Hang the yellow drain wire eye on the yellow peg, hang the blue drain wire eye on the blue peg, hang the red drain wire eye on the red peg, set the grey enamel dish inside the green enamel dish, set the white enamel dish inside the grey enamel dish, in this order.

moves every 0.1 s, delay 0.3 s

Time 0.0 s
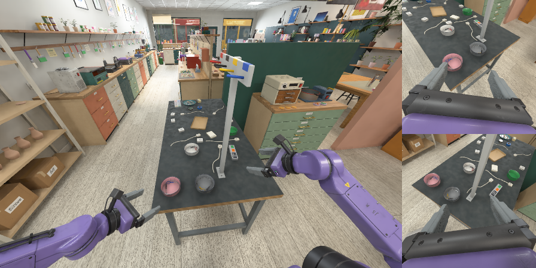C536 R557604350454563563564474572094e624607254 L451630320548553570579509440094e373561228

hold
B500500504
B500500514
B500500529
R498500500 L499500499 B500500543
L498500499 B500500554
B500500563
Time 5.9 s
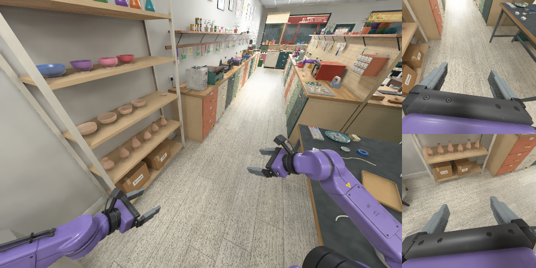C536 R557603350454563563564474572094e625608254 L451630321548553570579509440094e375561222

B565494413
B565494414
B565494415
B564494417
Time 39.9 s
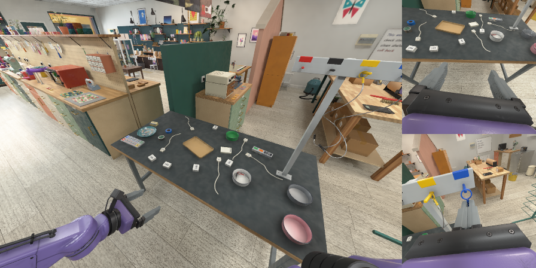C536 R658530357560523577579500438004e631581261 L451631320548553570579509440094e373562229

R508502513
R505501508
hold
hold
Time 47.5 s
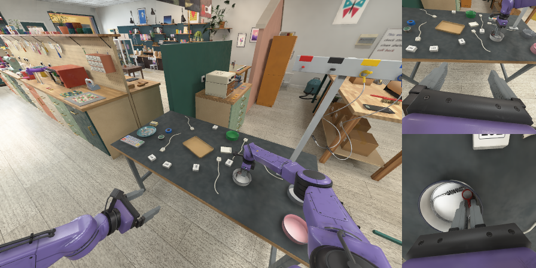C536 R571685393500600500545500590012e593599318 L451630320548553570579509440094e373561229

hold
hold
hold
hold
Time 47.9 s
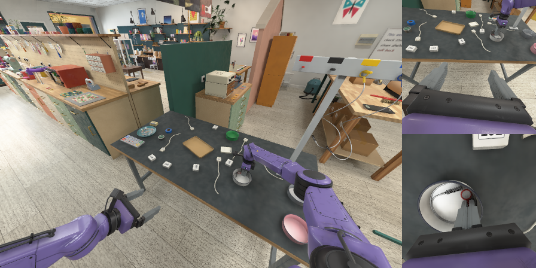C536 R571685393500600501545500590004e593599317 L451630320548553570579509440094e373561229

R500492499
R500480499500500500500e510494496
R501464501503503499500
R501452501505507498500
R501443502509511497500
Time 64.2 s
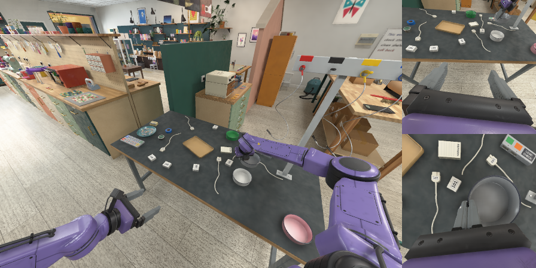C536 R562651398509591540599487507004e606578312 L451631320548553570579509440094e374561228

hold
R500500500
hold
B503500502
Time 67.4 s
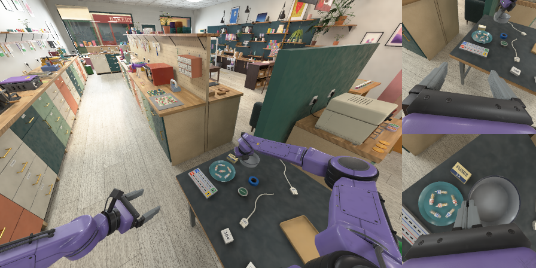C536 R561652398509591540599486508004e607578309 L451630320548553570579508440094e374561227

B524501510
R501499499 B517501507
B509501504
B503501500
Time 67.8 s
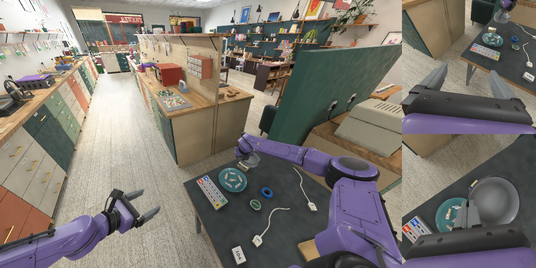C536 R562651398509591540599486508004e607578310 L451631320548553570579508440094e374561227

B500501494
B500501486
B500501476
R501500500 B500501465
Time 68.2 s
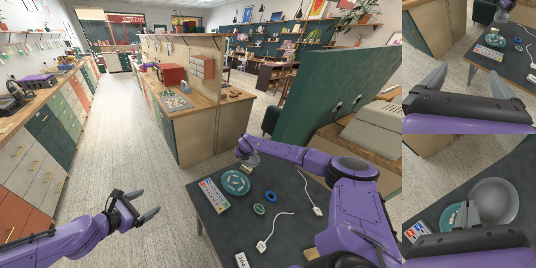C536 R562652398509591540599486508004e605578312 L451631320548553570579508440094e373561228

R502500500 L501500501 B500501455
B500500447
R502499499501501500500 L502499499 B500500440
B500500434
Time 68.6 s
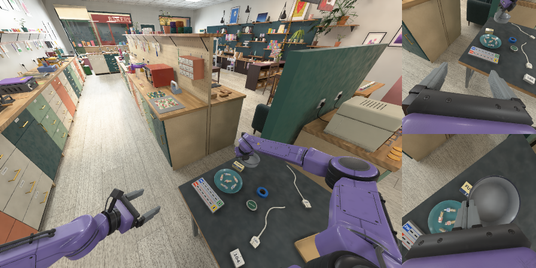C536 R562651398509591540599486508004e604578314 L451631320548553570579508440094e374561226

B500500428
B500500424
R501499499 L501500500 B500500420
B501501418
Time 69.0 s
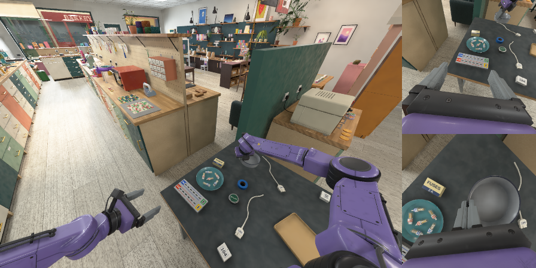C536 R562651398509591540599487507004e603578314 L451630320548553570579509440094e373561225

R501499499 B501501417
B500501417
B500501418
L500499499 B501501420
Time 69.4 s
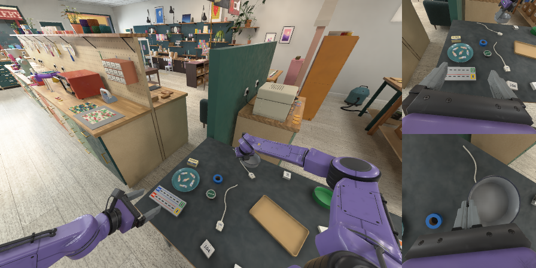C536 R562651398509591540599487507004e603578315 L451631321548553570579509440094e373562225

B501501424
B501501429
B501501435
B500501442
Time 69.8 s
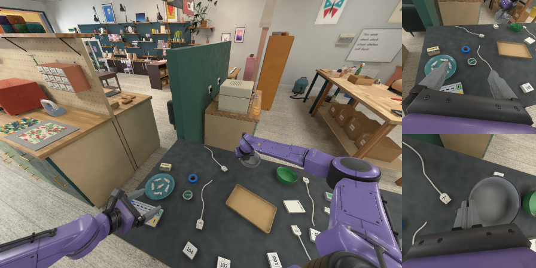C536 R562651398509591540599487507004e603578315 L451630321548553570579509440094e373562225

R499499500 B500501449
L499499499 B501501458
R498499500 B501501467
R498499500 B501501476
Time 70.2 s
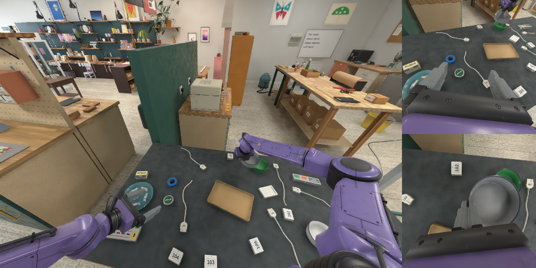C536 R562652398509591540599487507004e604578313 L451631321548553570579509440094e373561226

R498499500 L499500499 B501501485
R498498500 L498500498
hold
L499500499
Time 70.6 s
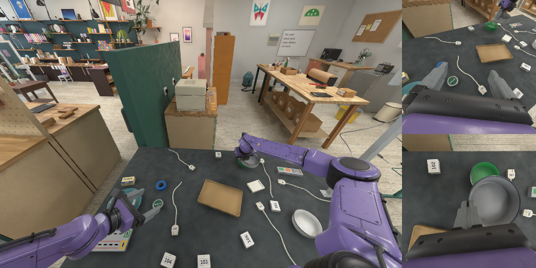C536 R562652398509591540599487507004e605578312 L451630321548553570579509440094e373561228

hold
hold
hold
R504506504 B500500500
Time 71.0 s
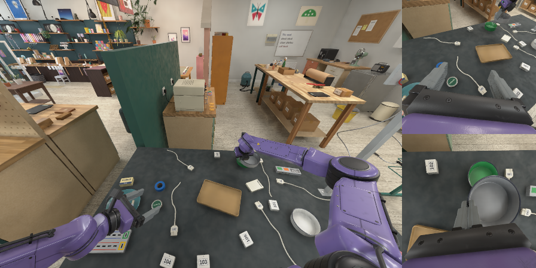C536 R562651398510591540599487507004e606578312 L451630320548553570579509440094e373561228

R508514508
R511522512
R513525515500500500500
R513524515
R512520512500500500500
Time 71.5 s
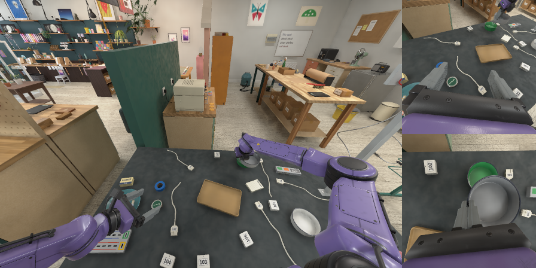C536 R563653400509591540599487507004e605579313 L451630320548553570579509440094e373561229

R507512507
R503505503
hold
hold
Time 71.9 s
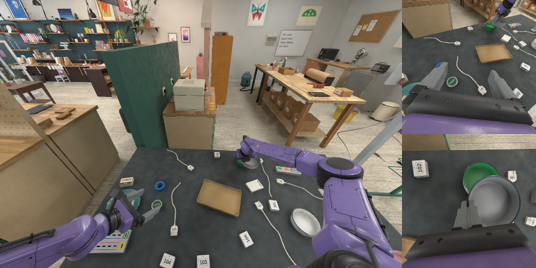C536 R567663405509591540599487507004e601582315 L451630320548553570579509440094e373561228

hold
R498500509
R497501519
R495503526
R496504527
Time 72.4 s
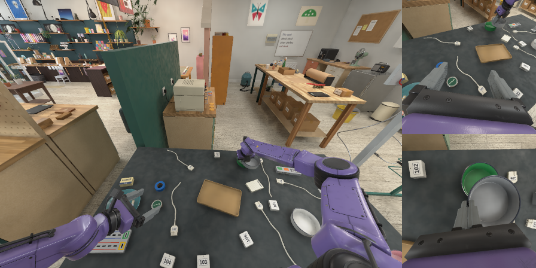C536 R568664406509591540599487507004e601582316 L451630320548553570579509440094e373561228

R496505524
R497506521
R498509516
R499512511
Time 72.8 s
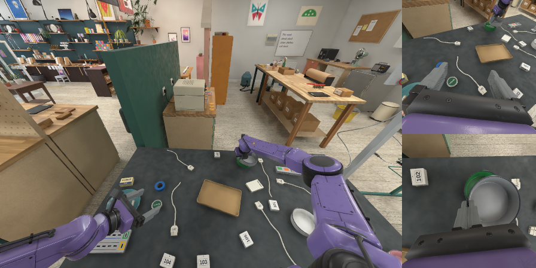C536 R567665414509592539599487507004e593584320 L451630320548553570579509440094e373561228

R499513506
R500512503
R500510500
R500507499
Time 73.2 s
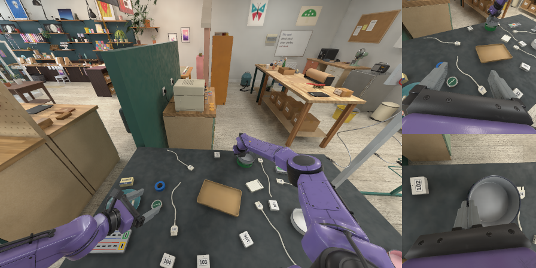C536 R565669420509591539599487507004e585588324 L451630320548553570579509440094e373561228

R499504499
hold
R500500500
hold
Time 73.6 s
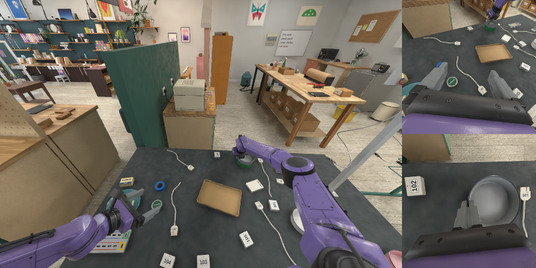C536 R565673421509591540599487507004e582591324 L451630320548553570579509440094e373561228

hold
R500500500500500500522
hold
hold
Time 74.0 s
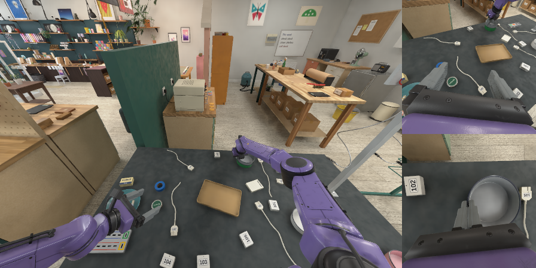C536 R565673421509591540599487507004e582591324 L451630320548553570579509440094e373561228

hold
R501498499
R500489498
R500478495
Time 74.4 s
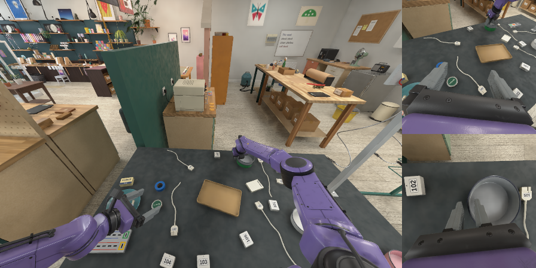C536 R565673421509591540599487507026e582591324 L451630320548553570579509440094e373561229

R502467488499503501500
R507462479498506501500
R515467464498509501500
R522477452498511501500
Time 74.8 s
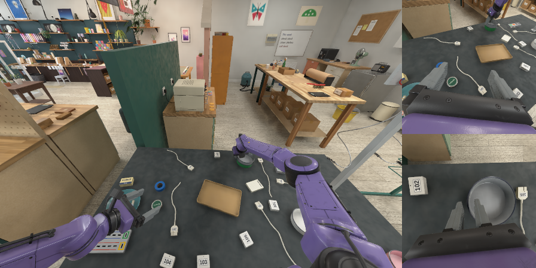C536 R565669420509591540599487507026e584589324 L451630320548553570579509440094e373561228

R528489443498512501500
R531495440497512501500
R531499440497512500500
R531501440497512500500
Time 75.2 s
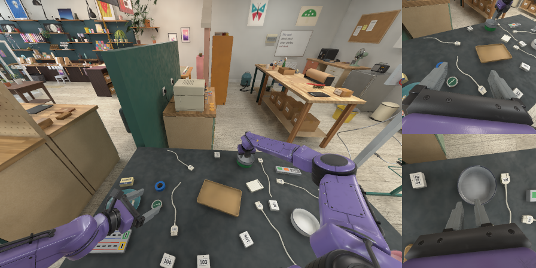C536 R571658407512592537599488496026e599580317 L451630320548553570579509440094e373561228

R531503440498512500500
R532503440498512500500
R532503440498512500500
R532503440498513500500
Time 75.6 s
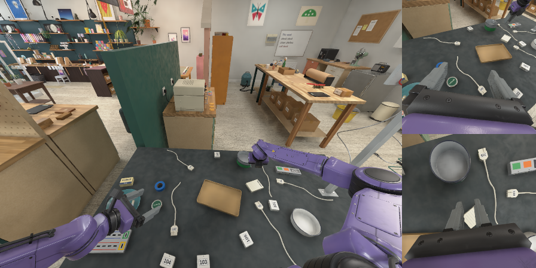C536 R583657385517593533598488482026e615578303 L451630320548553570579509440094e373561228

R532503440498513500500e520503446
R532503440498513499500
R532504440498512499500
R531505440499512499500
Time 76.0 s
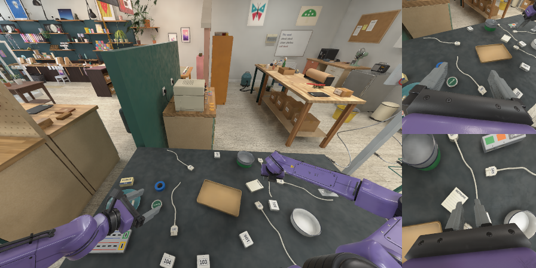C536 R594658364521593529594489467026e626580284 L451630320548553570579509440094e373561229

R531508441499512499500
R529512446499512499500
R522520460499510499500
R513526476499508499500
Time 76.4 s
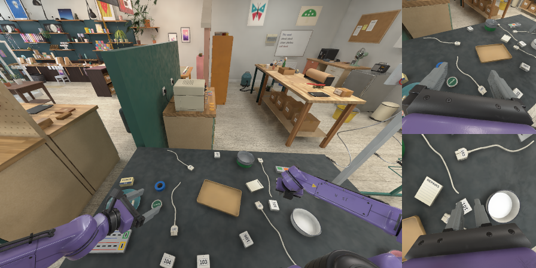C536 R606659342526593524588488453026e631580263 L451630320548553570579509440094e373561228

R506521490499505499500
R502511497
R500503500500501500500
hold
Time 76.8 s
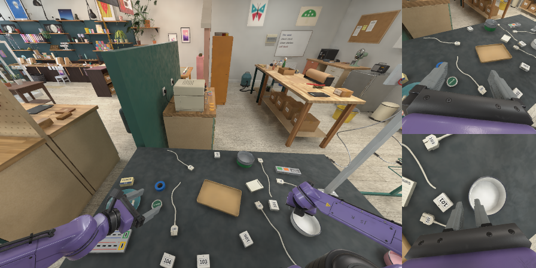C536 R614666329530593520581486443026e631580249 L451630320548553570579509440094e373561229

hold
R504508503
R507517506500499500500
R507524506
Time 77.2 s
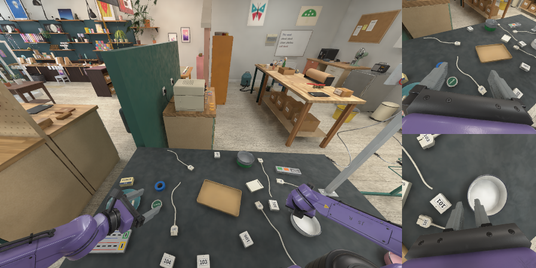C536 R614668329530593520580486442026e631581250 L451630320548553570579509440094e373561229

R504524504501499499500e501502514
R502521502e501500513
R501516500
R500510500
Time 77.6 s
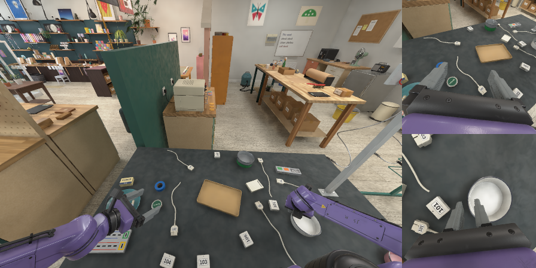C536 R616674330530593520581486443026e631582252 L451630320548553570579509440094e373561228

hold
hold
hold
R500499500500500500474
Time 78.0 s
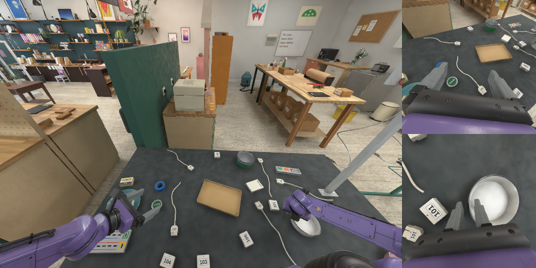C536 R616680331531593521581486443026e631582257 L451630320548553570579509440094e373561228

hold
hold
hold
hold
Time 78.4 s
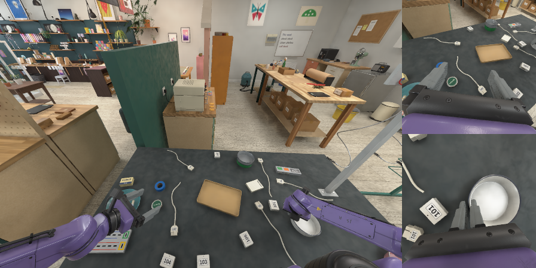C536 R616680331531593521581486443005e631582257 L451630320548553570579509440094e373561229

hold
R500489500
R499478500500499500500
R498463503500497501500
R496455508499494501500
R491456525499490500500
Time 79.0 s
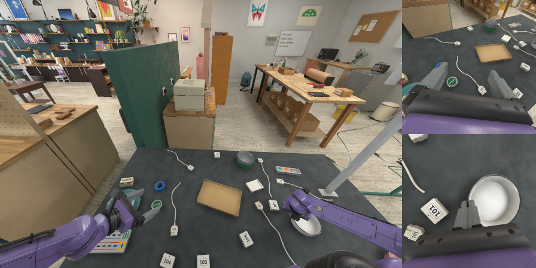C536 R616678331531593521581486443005e631582256 L451630320548553570579509440094e373561228

R484466542499487500500
R478478557499485500500
R476487562499485500500
R476493563500485500500
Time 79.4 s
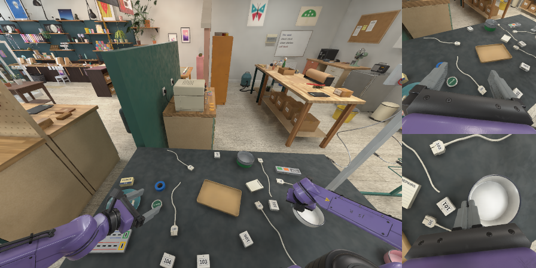C536 R614663336528593523586487451005e631580252 L451630321548553570579509440094e373561229

R476496562501485500500
R475498562501484500500
R475499562501484500500
R475500563501485500500
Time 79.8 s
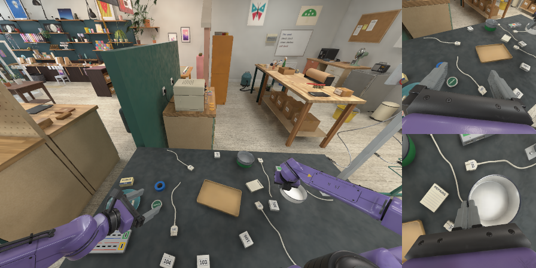C536 R605658358522594526594487468005e630581270 L451630320548553570579509440094e373561228

R476500563501485500500
R476499562501485499500
R478499559502486499500e466501544
R480499552502488499500e468504536
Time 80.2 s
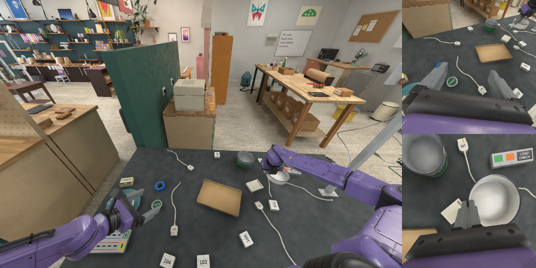C536 R596659381516594530598487487005e623579290 L451630320548553570579509440094e373561228

R484500542502490499500
R490500526
R497500511501497499500
hold
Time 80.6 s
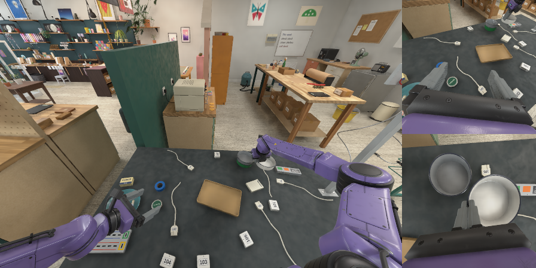C536 R587658402511594534599487504005e611579307 L451630320548553570579509440094e373561228

hold
hold
hold
hold
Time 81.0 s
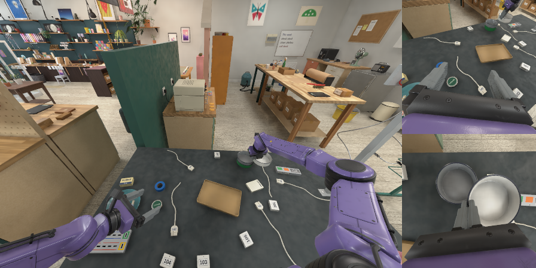C536 R585659406510593535599486508005e606580312 L451631320548553570579509440094e373562229

R491500506
R482501513
R473502519
R471502521
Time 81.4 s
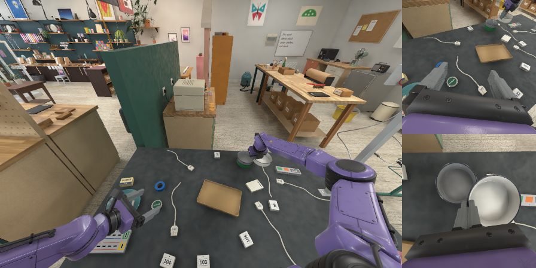C536 R585659406510593535599486507005e606580312 L451631320548553570579509440094e373562228

R471502520
R474502519
R477504516
R480506515
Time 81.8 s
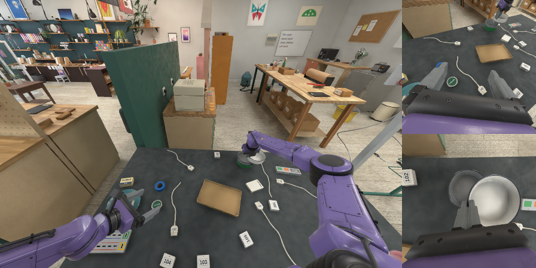C536 R576660413510593534599486508005e598581318 L451631320548553570579509440094e373562228

R483509512
R488512509
R493513504
R497512502
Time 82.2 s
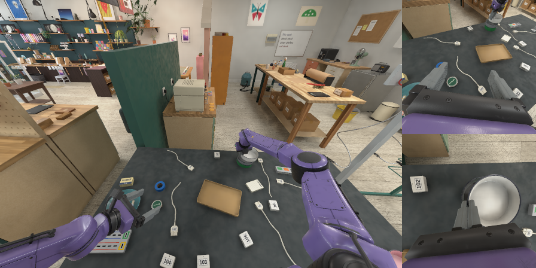C536 R568662419510593535599486507005e587584323 L451631320548553570579509440094e373562229

R499510500
R501508500
R500505500
hold
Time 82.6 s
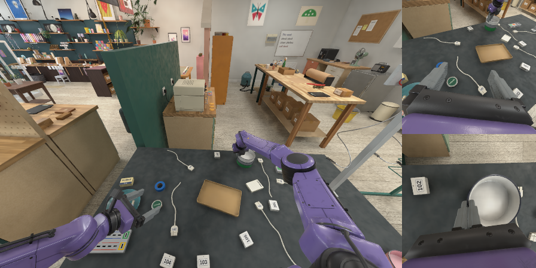C536 R565667421510593535599486507005e581587325 L451631320548553570579509440094e373562228

hold
hold
R500502500500500500522
hold
hold
